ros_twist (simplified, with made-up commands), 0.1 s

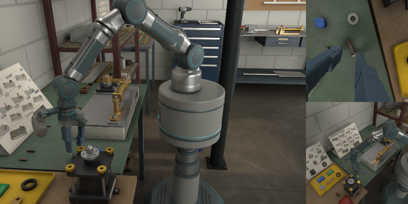R 473 468 871, 4 4 -100, 59 81 6, 33. Base. Camera 67 1256 1441, 10 -91 -41, -99 -11 0

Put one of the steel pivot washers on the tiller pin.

twist: {linear: {x: 0.003, y: 0.017, z: 0.008}, angular: {x: 0.17, y: -0.07, z: 1.57}}
gripper: {position: 0.033}
cmd_vel: {linear: {x: 0.000, y: 0.000}, angular: {z: 0.00}}
